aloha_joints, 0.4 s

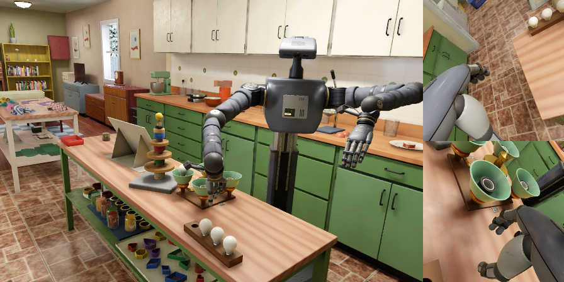R joints 72 32 -89 39 -86 109 12, 536 -367 106, 0 0 -100, -100 6 0, 57, tips 15 11 124, 24 83 126, 6 83 126, -10 40 66, -21 40 59. L joints 107 47 -107 104 83 -49 28, 574 142 317, 0 0 -100, -83 56 0, 96, tips 15 22 117, 21 -116 118, 4 -117 119, -12 -117 116, -28 -112 97. Torso joints 747. Base. Camera 1710 -279 663, -96 -8 -26, -9 100 3
[1.859, 0.818, -1.872, 1.816, 1.448, -0.847, 0.493, 1.00, 0.015, 0.022, 0.117, 0.021, -0.116, 0.118, 0.004, -0.117, 0.119, -0.012, -0.117, 0.116, -0.028, -0.112, 0.097, 1.251, 0.553, -1.557, 0.687, -1.494, 1.900, 0.201, 0.59, 0.015, 0.011, 0.124, 0.024, 0.083, 0.126, 0.006, 0.083, 0.126, -0.010, 0.040, 0.066, -0.021, 0.040, 0.059, 0.747, 0.000, 0.000, 0.000]

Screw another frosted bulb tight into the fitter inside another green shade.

[1.859, 0.818, -1.872, 1.817, 1.448, -0.847, 0.493, 1.00, 0.016, 0.022, 0.117, 0.021, -0.116, 0.118, 0.004, -0.117, 0.119, -0.012, -0.117, 0.116, -0.028, -0.113, 0.095, 1.276, 0.438, -1.645, 0.569, -1.616, 1.887, -0.105, 0.60, 0.015, 0.010, 0.124, 0.024, 0.083, 0.126, 0.006, 0.083, 0.126, -0.010, 0.040, 0.066, -0.021, 0.040, 0.059, 0.747, 0.000, 0.000, 0.000]
